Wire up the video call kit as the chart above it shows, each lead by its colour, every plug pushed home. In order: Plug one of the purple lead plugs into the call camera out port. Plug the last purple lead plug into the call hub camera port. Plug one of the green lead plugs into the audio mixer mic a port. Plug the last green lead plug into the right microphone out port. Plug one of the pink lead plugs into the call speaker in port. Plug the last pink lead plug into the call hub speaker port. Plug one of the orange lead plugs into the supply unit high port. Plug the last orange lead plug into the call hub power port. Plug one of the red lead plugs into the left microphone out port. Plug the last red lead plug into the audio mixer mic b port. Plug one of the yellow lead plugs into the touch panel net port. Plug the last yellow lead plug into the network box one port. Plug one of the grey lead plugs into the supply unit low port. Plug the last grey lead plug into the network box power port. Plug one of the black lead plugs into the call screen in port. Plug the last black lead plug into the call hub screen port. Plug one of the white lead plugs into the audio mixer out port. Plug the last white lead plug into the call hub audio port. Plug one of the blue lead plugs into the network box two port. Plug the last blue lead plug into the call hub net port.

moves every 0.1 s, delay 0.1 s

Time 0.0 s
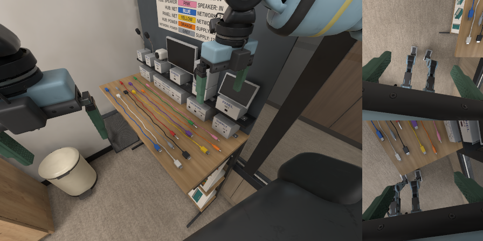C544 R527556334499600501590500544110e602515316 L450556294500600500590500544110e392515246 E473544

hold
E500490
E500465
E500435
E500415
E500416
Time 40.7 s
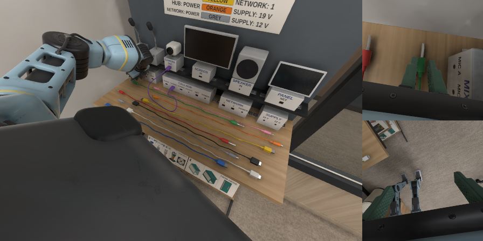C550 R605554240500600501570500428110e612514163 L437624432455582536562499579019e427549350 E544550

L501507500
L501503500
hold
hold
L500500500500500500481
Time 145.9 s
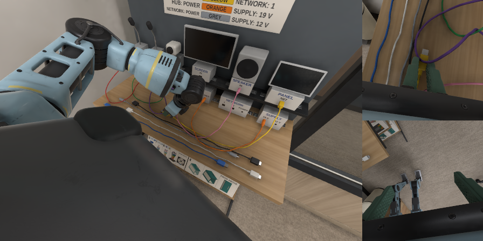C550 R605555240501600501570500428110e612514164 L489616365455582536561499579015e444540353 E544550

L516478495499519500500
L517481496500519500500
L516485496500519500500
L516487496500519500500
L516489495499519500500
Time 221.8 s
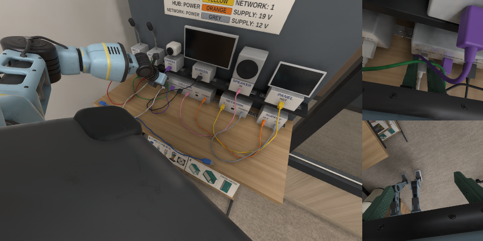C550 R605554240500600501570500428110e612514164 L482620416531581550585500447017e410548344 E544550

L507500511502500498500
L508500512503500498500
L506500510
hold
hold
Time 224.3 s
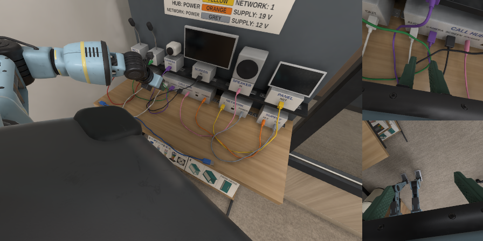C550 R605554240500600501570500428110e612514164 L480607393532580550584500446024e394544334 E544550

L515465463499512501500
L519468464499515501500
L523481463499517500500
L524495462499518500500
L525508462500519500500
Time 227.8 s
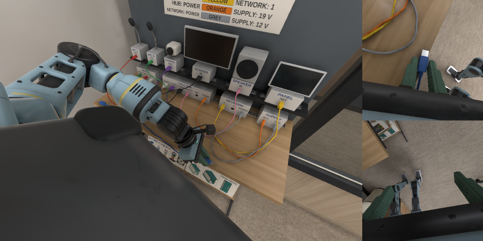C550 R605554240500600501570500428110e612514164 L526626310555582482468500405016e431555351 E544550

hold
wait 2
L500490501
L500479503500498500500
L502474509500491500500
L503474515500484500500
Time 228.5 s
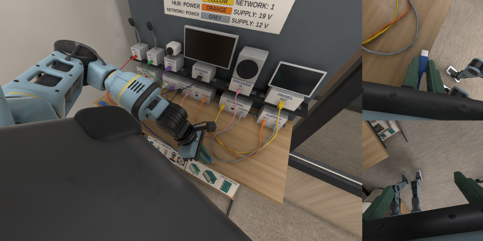C550 R605554240500600501570500428110e612514163 L526621311556582483471501404015e429552351 E544550

L504478519500481500500
L504482520500481499500e498494500
L504485519500481499500
L504486519501481500500
L504486520501481500500
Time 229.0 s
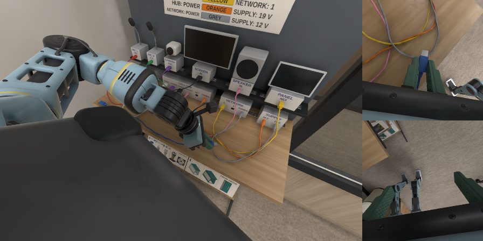C550 R605554240500600501570500428110e612514164 L528610321559581503505500400015e428549351 E544550

L505487520500480500500
L504488519500480500500
L504488519501481500500
L504490520501481500500
L504493519501481500500e516497503
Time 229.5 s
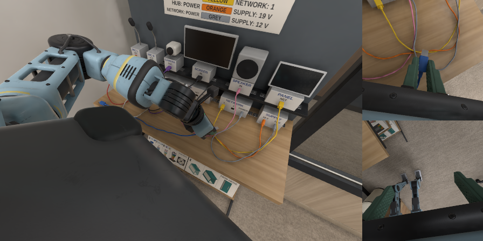C550 R605554240500600501570500428110e612514164 L531603332553581526543501410015e434549352 E544550

L504496519500481500500e516497503
L504500520500481500500e517500502
L505505520501481500500
L506511520501480500500
L509518522501480500500
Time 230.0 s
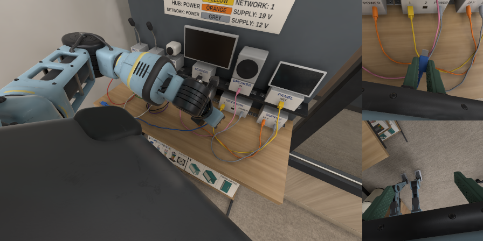C550 R605554240501600501570500428110e612514164 L533603342542581542570501428015e443550353 E544550

L515523524501482499500
L527524526500488500500e532511498
L537523527500494500500e536509497
L540521527e535509495
L537521524e531510494
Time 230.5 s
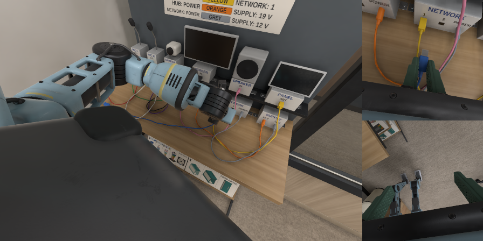C550 R605554240500600501570500428110e612514163 L547615355531581551585501447015e460556351 E544550

L527515518500500499500
L516511511
L507504505
L502501501
hold
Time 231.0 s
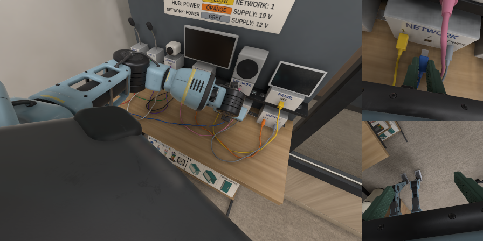C550 R605554240500600501570500428110e612514164 L557621362531580551585501447015e467559349 E544550

hold
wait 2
L503499504
L505497507
L506497508
L505499507
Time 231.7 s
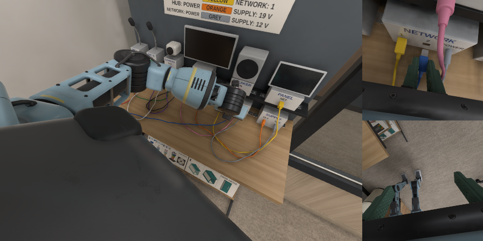C550 R605554240500600501570500428110e612514163 L559620364531580551585501447015e468558349 E544550

L504500507500500499500
L504500507
L503500505
hold
hold
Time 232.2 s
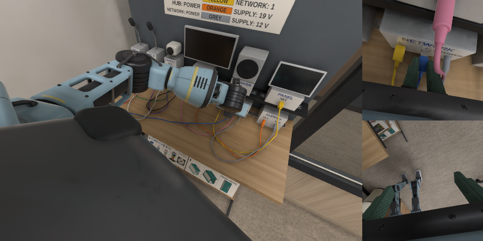C550 R605554240501600501570500428110e612514164 L560620367532580551585500447015e469559349 E544550

hold
L504500506
L506500510501500499500
L508500512502500499500
L509500514503500498500
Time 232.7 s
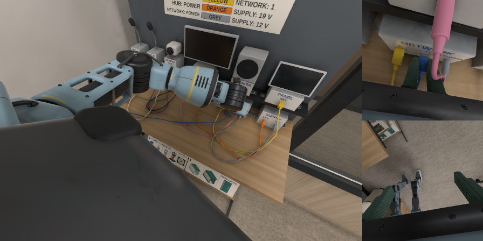C549 R605554240501600501570500428110e612514164 L562620369531580551585501447015e470559349 E544550

L508500512
hold
hold
L502500504500501499500e500496501
L499500499499501500500
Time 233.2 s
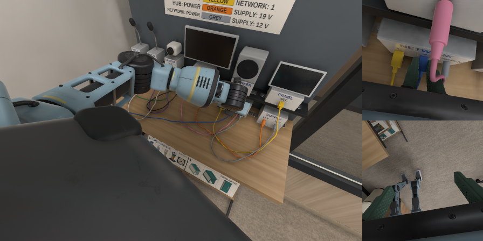C550 R605554240501600501570500428110e612514164 L562620369532580551585500447015e470559349 E544550

L499500498
L499500498
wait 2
L499500498499500501510
L499500498499500501507
hold
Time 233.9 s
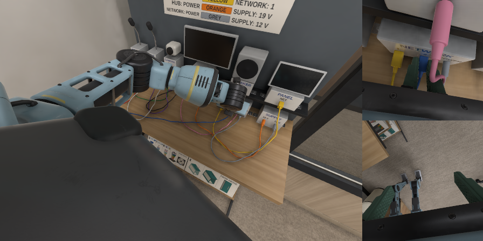C550 R605554240500600501570500428110e612514163 L561620369532580551584501446015e470558348 E544550

hold
hold
hold
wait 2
L500500499
L496495494500500500500
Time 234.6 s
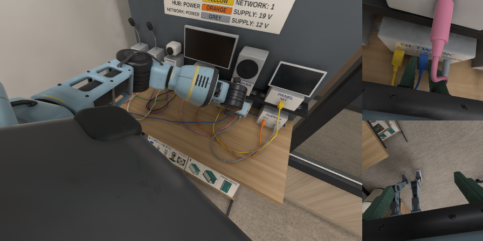C550 R605554240500600501570500428110e612514164 L561620368532580551584501446022e470558348 E544550

L489489489501500500500
L476483481
L465480476
L458478475e465487507
L457477477500498500500e466487505
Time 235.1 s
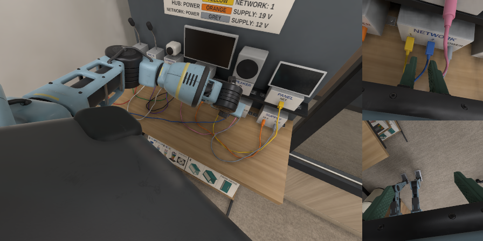C550 R605554240500600501570500428110e612514163 L547611358532579552584501446022e457554352 E544550

L458471484500495500500e468485503
L461465493499492500500e471481502
L461463501499487501500
L461465505500484501500
L460475508500482501500
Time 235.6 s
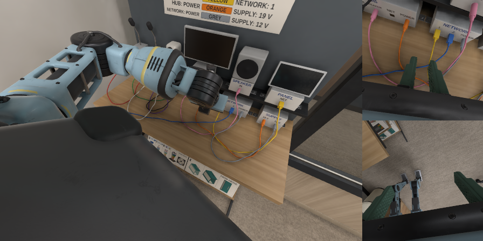C550 R605554240500600501570500428110e612514163 L527595355524580555591500459022e442546353 E544550

L458488509499481501500
L457499510499481501500
L458506510500481500500
L458511509500481500500e475500495
L458513509500481500500e476500494
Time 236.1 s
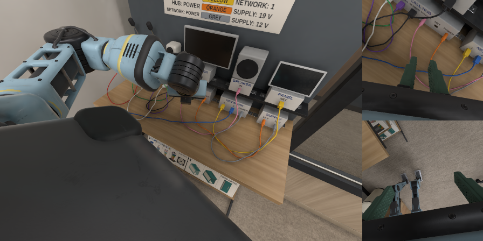C550 R605554240500600501570500428110e612514163 L505593360505580559600500492022e429545351 E544550

L458513509500481501500
L458514509499481501500
L458514509500481500500
L459514509500481500500
L459514509500481500500
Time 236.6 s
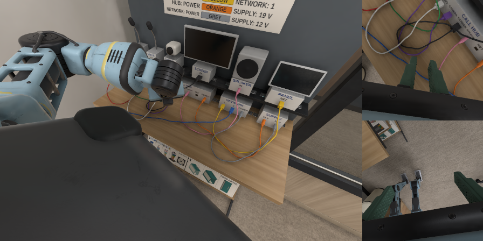C550 R605554240500600501570500428110e612514163 L483600365484581557596500527022e415547347 E544550

L458514509499481500500
L458513509499482500500
L459511509500482500500
L459510509500481500500
L458509509500481500500
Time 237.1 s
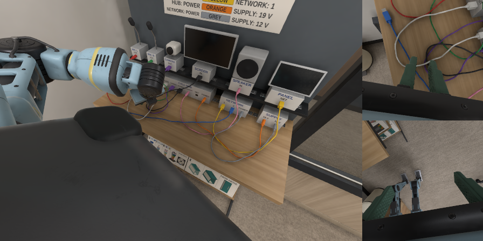C550 R605554240500600501570500428110e612514163 L460607370466581547581500559022e403547340 E544550

L458508509500481500500
L459507509500482500500
L459506509500482500500
L459507509500482500500
L460510508500482500500
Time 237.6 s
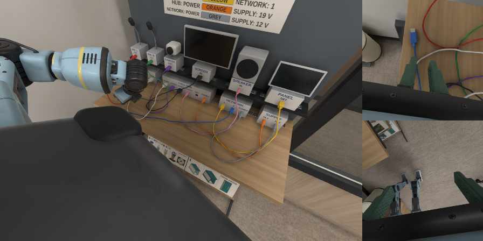C550 R605554240500600501570500428110e612514163 L438611376452581532556500583022e394545334 E544550

L464513507500483499500
L476515505500489499500
L488514503500495500500
L496508501
hold
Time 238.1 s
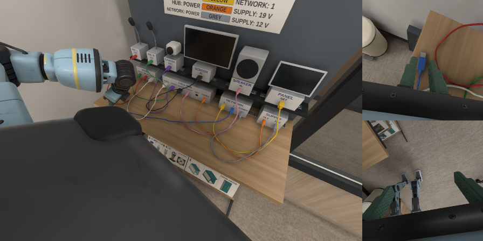C550 R605554240500600501570500428110e612514163 L424618379447582522537500593022e392545332 E544550

hold
L501508501500499500497
L501516502500499499500
L500518502
L500514500
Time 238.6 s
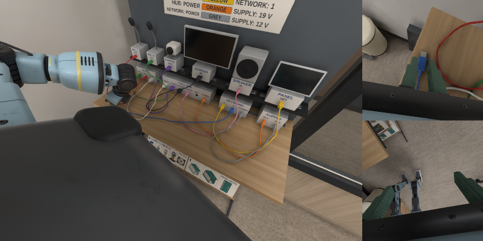C550 R605554240500600501570500428110e612514163 L424623379447582521537500593019e393546333 E544550

L500510500
L500507500
hold
L500501500
L500500500500500500481
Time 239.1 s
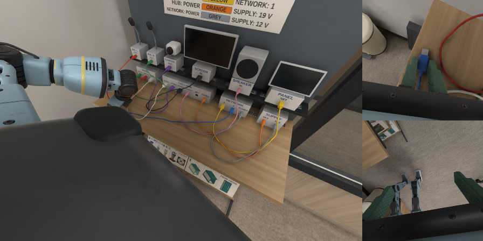C550 R605554240500600501570500428110e612514163 L424626379447582521537500593019e394546334 E544550

hold
hold
hold
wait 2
L500490499
L501478495500501500500
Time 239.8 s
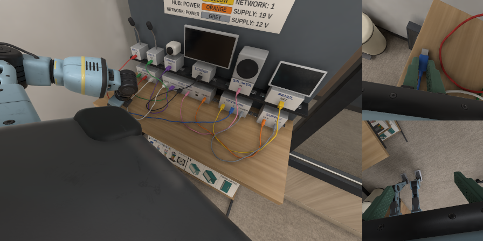C550 R605554240500600501570500428110e612514163 L424625379447582521537500593015e393546333 E544550

L505470482500503500500
L510468468500506500500
L518468463500510500500
L527471466500512501500
L538475478500514501500
